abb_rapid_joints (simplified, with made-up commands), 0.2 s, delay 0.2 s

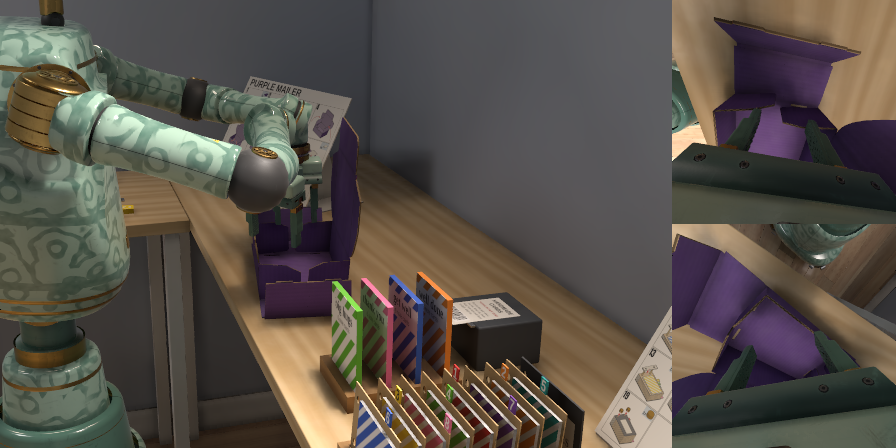R joints 77 23 -83 107 104 -103 67, 412 -25 110, 5 15 -99, -74 67 6, 81. L joints 72 34 -76 96 105 -109 -4, 486 153 83, 3 -3 -100, 99 -13 4, 62. Torso joints 363. Base. Camera 161 -1582 647, 22 92 -31, 97 -23 1
T_ROB_R: MoveAbsJ [77.3,23.0,-83.3,107.4,104.0,-103.0,67.5], v10, fine, tool0;
T_ROB_R: g_MoveTo 81.5;
T_ROB_L: MoveAbsJ [72.0,33.9,-75.9,95.8,105.2,-109.4,-3.5], v10, fine, tool0;
T_ROB_L: g_MoveTo 62.3;
Set_torso [362.8];
Set_base [0.0,0.0,0.0];

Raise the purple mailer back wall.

T_ROB_R: MoveAbsJ [80.4,31.8,-85.1,106.7,108.7,-103.4,92.9], v200, fine, tool0;
T_ROB_R: g_MoveTo 106.5;
T_ROB_L: MoveAbsJ [71.0,32.8,-76.3,92.6,104.6,-109.0,-5.1], v80, fine, tool0;
T_ROB_L: g_MoveTo 63.6;
